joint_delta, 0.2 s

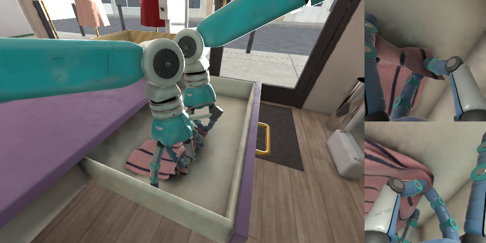R joints 79 28 -99 67 98 -73 -161, 475 -169 737, -21 -12 -97, -81 -54 24, 0, tips 0 -6 120, 84 0 118, 0 7 120, -76 0 122. L joints 64 3 -72 65 73 -79 105, 377 -77 736, -19 -13 -97, -81 -53 23, 0, tips 0 6 121, 75 0 122, 0 -7 121, -76 0 121. Torso joints 421. Base. Head -15 38. Camera 161 -22 1025, 76 -20 -62, -26 -97 0

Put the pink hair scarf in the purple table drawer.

R485505492507490506503500t500517488i501500500m500475480r500500500 L490475493471493513494500t500481486i500500500m500528477r500500500 B500500500
